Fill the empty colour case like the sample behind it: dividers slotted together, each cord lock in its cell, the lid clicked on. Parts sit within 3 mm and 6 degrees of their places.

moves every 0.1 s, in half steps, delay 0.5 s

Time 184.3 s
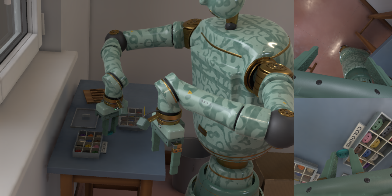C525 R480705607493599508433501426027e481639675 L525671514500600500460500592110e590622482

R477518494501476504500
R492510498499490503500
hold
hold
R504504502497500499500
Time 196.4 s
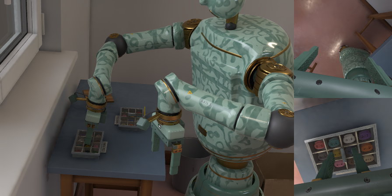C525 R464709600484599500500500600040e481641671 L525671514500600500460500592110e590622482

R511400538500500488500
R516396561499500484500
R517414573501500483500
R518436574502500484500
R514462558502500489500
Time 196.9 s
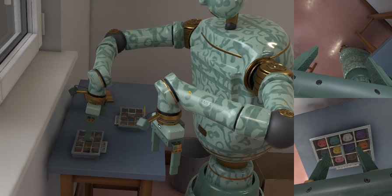C525 R464698602486599500500500600060e480634673 L525671514500600500460500592110e590622482

R510480537500500493500
R505492518
hold
hold
hold
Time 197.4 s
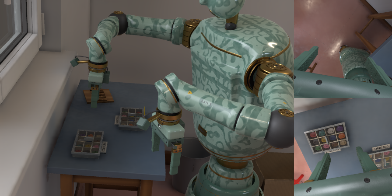C525 R468678617497600500500500600060e481623687 L525671514500600500460500592110e590622482

hold
hold
hold
hold
hold
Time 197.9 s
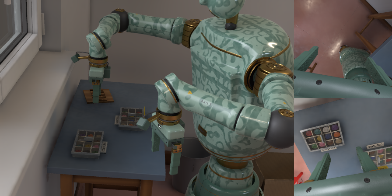C525 R469677620500600500500500600060e482622692 L525671514500600500460500592110e590622482

hold
hold
hold
hold
hold
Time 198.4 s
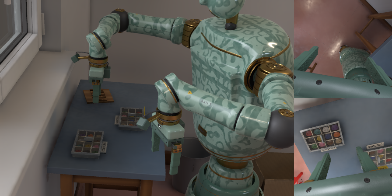C525 R468677620500600500500500600060e482622692 L525671514500600500460500592110e590622482

hold
hold
hold
hold
hold
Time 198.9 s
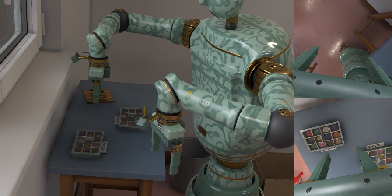C525 R468677620500600500500500600060e482622692 L525671514500600500460500592110e590622482

done
